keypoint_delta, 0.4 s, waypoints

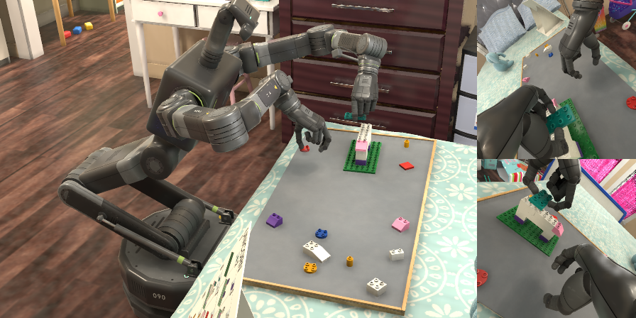R 170 906 1669, 0 100 1, 97 0 -25, 44, tips 15 17 125, 23 76 125, 6 76 125, -10 40 66, -21 39 59. L 313 864 1750, -7 100 2, 25 0 97, 16, tips 17 -25 107, 17 -67 108, 6 -45 63, -10 -43 56, -22 -42 51. Base. Camera 1000, -3 49 87, 100 5 0

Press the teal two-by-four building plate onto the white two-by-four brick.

R500500500t500500500i500500500m500500500r500500500l500500500 L521529460494501487500501517t500495498i501507497r500500500l500500500 B500500500
